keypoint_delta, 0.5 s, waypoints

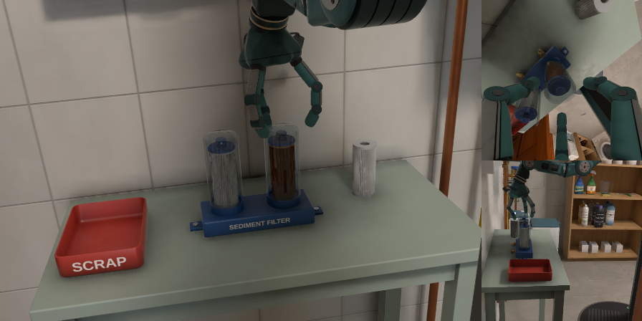R 44 278 786, 9 98 -20, 42 -22 -88, 80, tips 0 -49 152, 42 24 152, -42 24 152. Camera 454, -3 40 92, 100 7 0

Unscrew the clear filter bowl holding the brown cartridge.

R499520504501502498502495490t500501500i501500500m499500500
